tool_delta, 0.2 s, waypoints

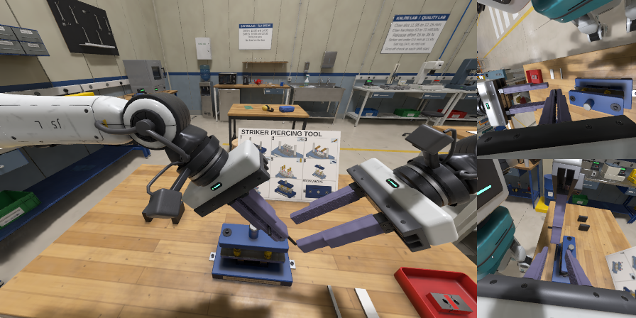R 116 259 184, -76 64 7, 9 0 100, 45. L 70 255 180, 65 76 -6, -76 65 7, 5. Base. Camera 499, 0 51 86, 100 0 0

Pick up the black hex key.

R500500491500500500500 L500500500500500500495 B500500500
